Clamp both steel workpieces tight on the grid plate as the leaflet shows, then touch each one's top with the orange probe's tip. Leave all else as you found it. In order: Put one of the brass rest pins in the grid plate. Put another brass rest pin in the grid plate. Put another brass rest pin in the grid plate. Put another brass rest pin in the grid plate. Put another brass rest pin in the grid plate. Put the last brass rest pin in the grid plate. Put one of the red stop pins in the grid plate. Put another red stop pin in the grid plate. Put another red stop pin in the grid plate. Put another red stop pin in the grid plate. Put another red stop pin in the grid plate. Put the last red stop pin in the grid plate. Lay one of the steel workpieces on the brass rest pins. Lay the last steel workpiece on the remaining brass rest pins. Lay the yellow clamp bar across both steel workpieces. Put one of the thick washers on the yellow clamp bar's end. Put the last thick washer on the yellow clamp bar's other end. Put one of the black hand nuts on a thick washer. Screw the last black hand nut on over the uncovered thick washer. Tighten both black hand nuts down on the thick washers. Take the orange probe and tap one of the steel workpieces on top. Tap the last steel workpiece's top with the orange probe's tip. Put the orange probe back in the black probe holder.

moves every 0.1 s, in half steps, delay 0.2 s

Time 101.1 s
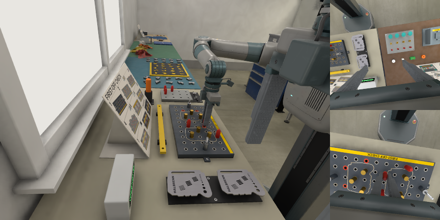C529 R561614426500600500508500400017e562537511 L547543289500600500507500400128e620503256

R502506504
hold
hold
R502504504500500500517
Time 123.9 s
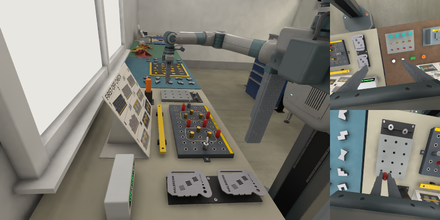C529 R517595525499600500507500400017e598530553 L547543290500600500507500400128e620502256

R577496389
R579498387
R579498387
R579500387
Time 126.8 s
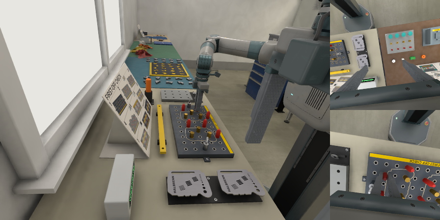C529 R558616466500600500507500400017e587537545 L547543290500600500507500400128e620502256

hold
hold
R502500502
R502488502
R502470502
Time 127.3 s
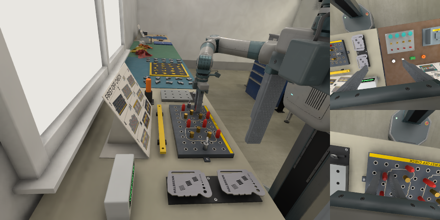C529 R558616466501600500507500400034e587537545 L546543289500600500507500400128e620502256

R502444498
R501418494
R505412471500500500540
R509422437500500500540e455454452
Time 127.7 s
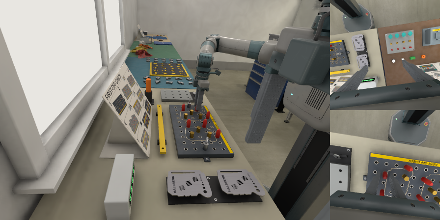C529 R558610466500600500507500400034e587533545 L547543290500600500507500400128e620502256

R514448402500500500540
R516472382500500500540
R517488374500500500540
R517496372500500500513e417492380
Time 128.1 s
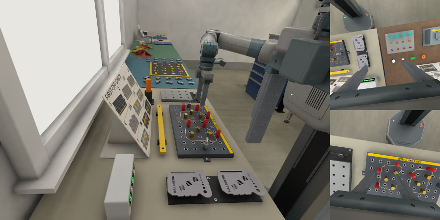C529 R559598454500600500507500400091e577527534 L547543290500600500507500400128e620502256

R519498371e425490377
R519500373e434490374
R519500373
R517498374
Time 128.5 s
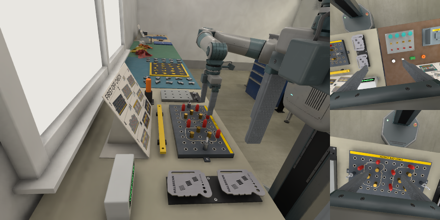C529 R562597431500600501507501400119e563524512 L546543289500600500507500400128e620502256

R517498372
R517498374
R519498373
R517498374e480500371
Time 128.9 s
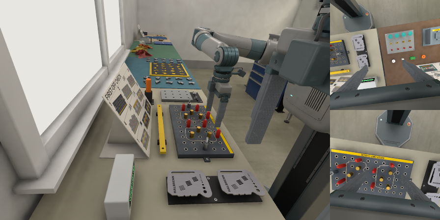C529 R565597408500600501507501400119e555524488 L547543289500600500507500400128e620503256

R517498374e488496371
R517498374
R519500373
R517498374
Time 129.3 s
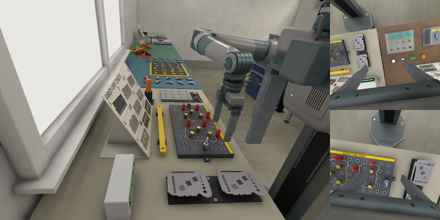C529 R567597385500600501507501400119e552523464 L547543289500600500507500400128e620502256

R517500376
R515504376
R516522386
R512550404
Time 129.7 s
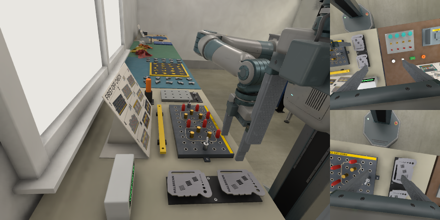C529 R570598362501600501507501400119e555525442 L547543289500600500507500400128e620502256

R509564433
R504560465
R503542488
hold
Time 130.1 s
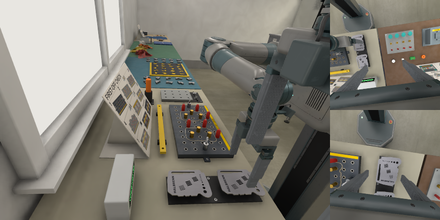C529 R572606345500600501507501400119e559531428 L547543289500600500507500400128e620502256

R500508502
hold
hold
R502498502
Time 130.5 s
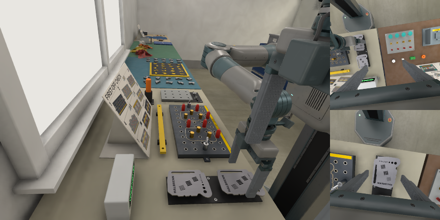C529 R572610344500600500507500400119e559533427 L547543289500600500507500400128e620502256

R502506502
R500520502
R500534502
R500538500
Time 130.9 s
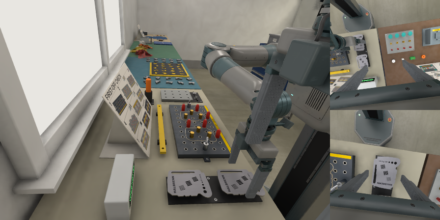C529 R572611344500600500507500400119e559534427 L547543289500600500507500400128e620502256

R500532500
hold
hold
hold
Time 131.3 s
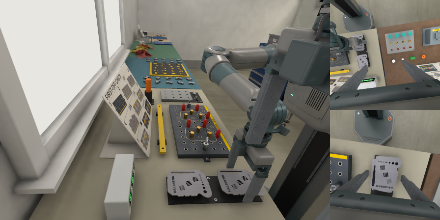C529 R572618344500600500507500400119e559538427 L547543289500600500507500400128e620502256

R502498504498500500460
R502498502498500500460
R502498502500500500460
R502498502500500500490
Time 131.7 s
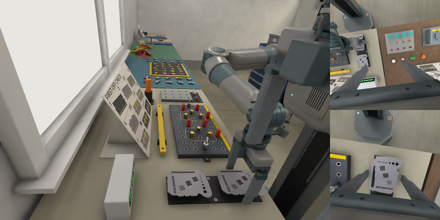C529 R572618344500600500507500400099e559538427 L547543289500600500507500400128e620502256

R502498502500500500490
R502498502500500500490
hold
hold
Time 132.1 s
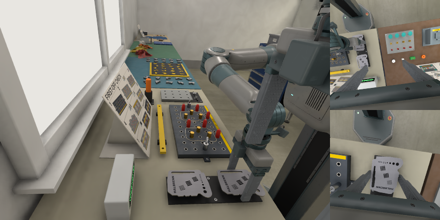C529 R572618344500600500507500400099e559538427 L547543289500600500507500400128e620502256

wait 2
R502478502
R500454504
R499418512
R497398530
R488402562
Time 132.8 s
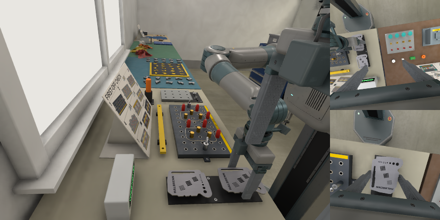C529 R572612344500600500507500400099e558534428 L546544289500600500507500400128e620502256

R482424596
R475456621
R472478632
R472494636e483492628
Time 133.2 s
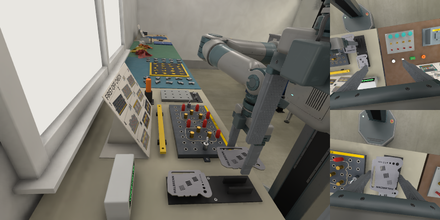C529 R569598358500600500507500400099e555525443 L547543289500600500507500400128e620502256

R474498637
R474498637
R474496637
R472496638
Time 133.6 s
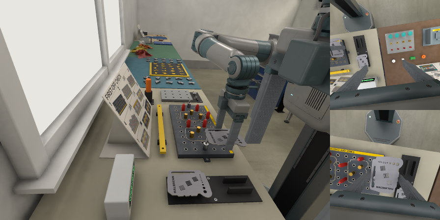C529 R563597382500600500507500400099e552524467 L547543289500600500507500400128e620502256

R472498638
R472498638e528504636
R474498635e536502631
R474496635e544500630
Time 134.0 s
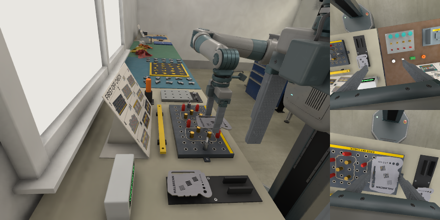C529 R558597406500600500507500400099e555525491 L547543289500600500507500400128e620502256

R474496635e549506624
R474498637e557508623
R474504633e560510612
R477526621e559520600
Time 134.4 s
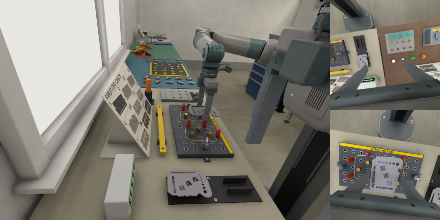C529 R553597430500600500507500400099e564525515 L547543289500600500507500400128e621502256

R481544603
R489554568
R496550535
R499532510
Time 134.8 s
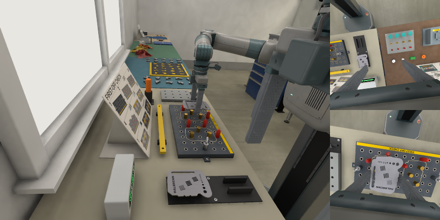C529 R549604449500600500507500400099e573530530 L547543290500600500507500400128e620502256

hold
hold
hold
hold
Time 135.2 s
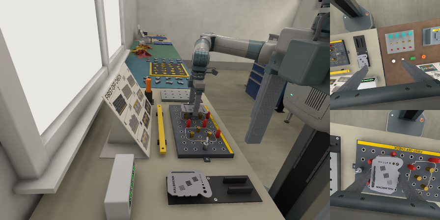C529 R548609450500600500507500400099e574533531 L547543289500600500507500400128e620502256

R504500500
R504506500
R504514500
R504518502
R504518502
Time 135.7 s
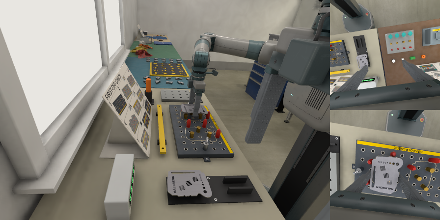C529 R549610450500600500507500400099e574533531 L547543289500600500507500400128e620502256

R502514502
R502508502
R502504502
R504502502
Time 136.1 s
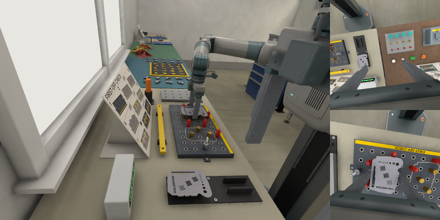C529 R549613450500600500507500400099e574535531 L547543289500600500507500400128e620502256

hold
R502500502
R502498502
hold
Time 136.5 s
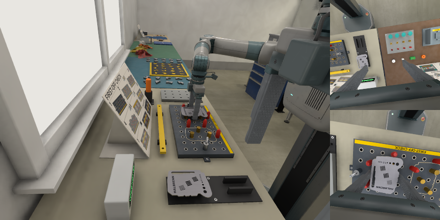C529 R549614450500600500507500400099e574536531 L547543289500600500507500400128e620502256

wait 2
R502494502
hold
R500494502
hold
R500498502
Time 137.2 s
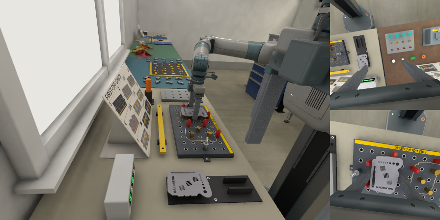C529 R549614450500600500507500400099e574536531 L547543289500600500507500400128e620502256

hold
hold
hold
R504498500500498500512
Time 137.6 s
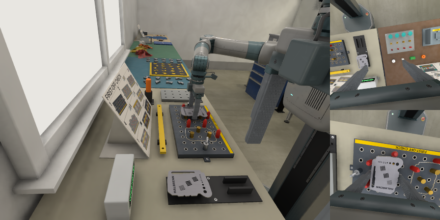C529 R549614451500600500507500400099e574536531 L547543289500600500507500400128e620502256

hold
hold
hold
R500496502
R500482502
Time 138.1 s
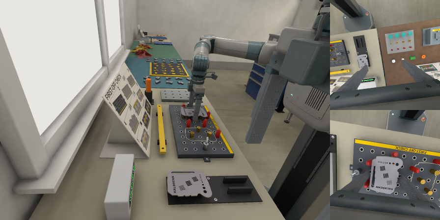C529 R549614450500600500508500400111e574536531 L547543289500600500507500400128e620502256

R502460500
R501432492
R498416478500500500508e488450481
R492424443
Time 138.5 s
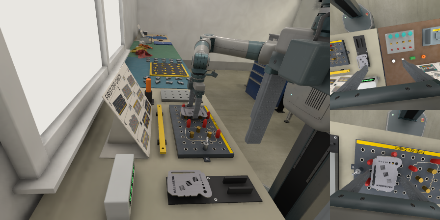C529 R549608450500600500508500400111e574533531 L547543289500600500507500400128e620502256

R487444411
R482470385
R479486378
R479496376
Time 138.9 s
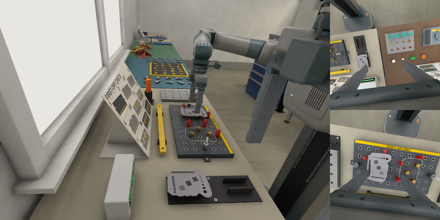C529 R546597436500600500508500400119e566526519 L547543289500600500507500400128e620502256

R481498375e449498379
R481498375e457496380
R481498377e465496381
R481500377
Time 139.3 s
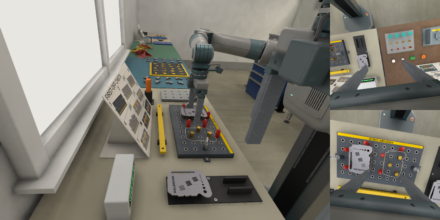C529 R542597414501600501508501400119e557525497 L546543289500600500507500400128e620502256

R479498376
R479498376
R479498378
R481500377
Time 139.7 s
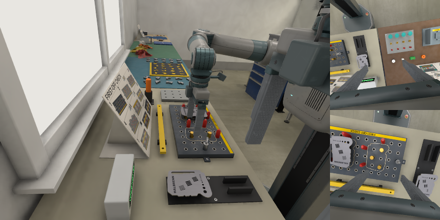C529 R539597391501600501508501400119e553525475 L547543289500600500507500400128e620502256

R479498378
R479500378
R479500378
R479504378
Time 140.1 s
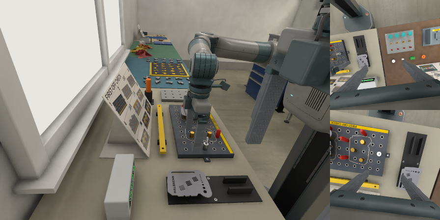C529 R535597369501600501508501400119e553527452 L547543289500600500507500400128e620502256

R479512381
R483536397
R488560421
R491564453
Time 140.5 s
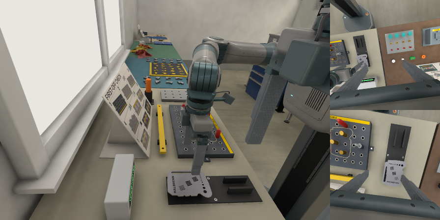C529 R531600347501600501508501400119e559530428 L547543289500600500507500400128e620502256

R494552479
R498530496
R500512502498502502500
R502502504
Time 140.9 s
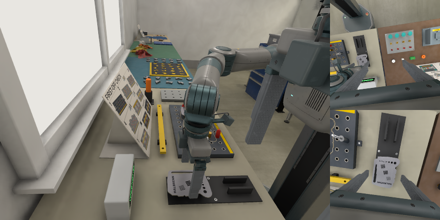C529 R530610341501600501508500400119e562536420 L546543289500600500507500400128e620502256

hold
hold
hold
hold
R502498504
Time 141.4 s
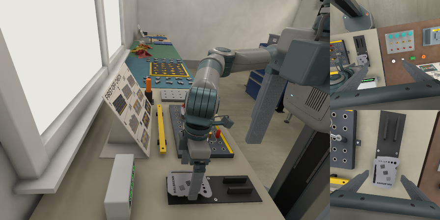C529 R530610341500600500507500400119e562536420 L547543289500600500507500400128e620502256

hold
R502498504
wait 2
R502514504
R502528504
R502538504
R500536502
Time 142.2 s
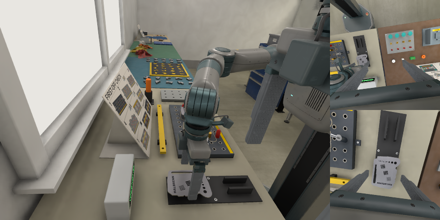C529 R530612341500600500507500400119e562538420 L547543289500600500507500400128e620502256

R500524502
hold
hold
R504496504500500500460
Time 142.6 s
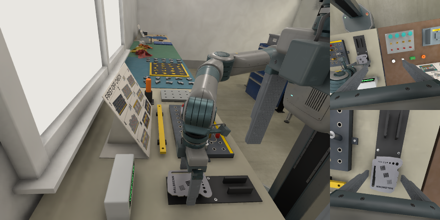C529 R530618341500600500507500400119e562541420 L547543289500600500507500400128e620502256

R502496504500500500460
R502496504500500500460
R502498502498500500490
R502498502500500500490
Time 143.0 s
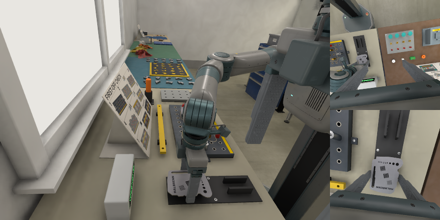C529 R530618341500600500507500400099e562541420 L547543289500600500507500400128e620502256

R502498502500500502490
hold
hold
hold
